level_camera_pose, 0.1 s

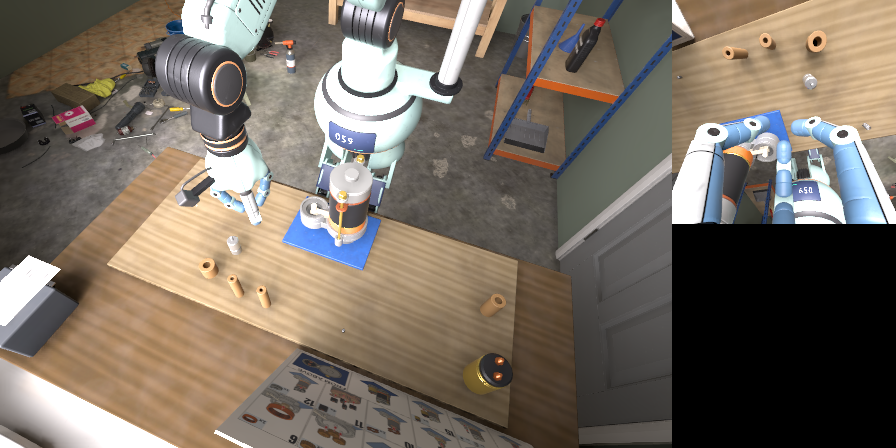R -133 468 358, 5 100 1, -41 1 91, 26, tips 0 -27 145, 16 9 144, -16 9 144. Base. Camera 1438, 3 82 57, 100 -4 0
R467617339505600501459501591026t500500500i500500500m500500500 B500500500

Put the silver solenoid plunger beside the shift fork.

R462620339505600500459502591013t500505499i497499498m503499499
